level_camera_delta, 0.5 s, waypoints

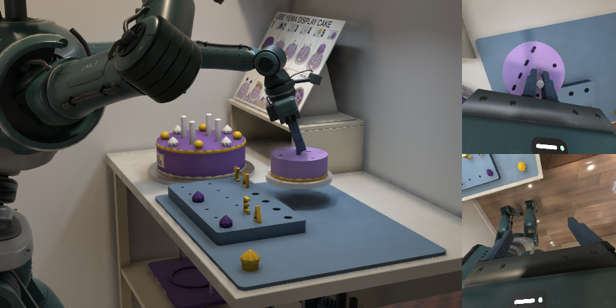R -102 182 1153, 0 100 0, 36 0 -93, 110. L 157 413 1641, 34 94 -1, -4 0 -100, 12. Base. Camera 557, 0 26 97, 100 1 0

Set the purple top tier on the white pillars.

R500500500 L437444580500433499489
